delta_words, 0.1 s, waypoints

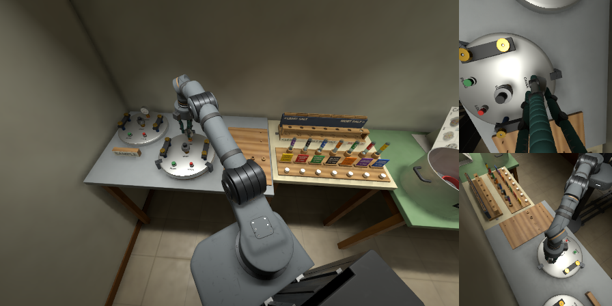R -238 710 727, -13 99 6, -42 -11 90, 34. Base. Head -28 51. Camera 833, 0 78 63, 100 0 0

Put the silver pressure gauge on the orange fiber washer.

R left 3 away 5 tipnear 4 cw 49 tipleft 1 close 3 B500500500 E502500
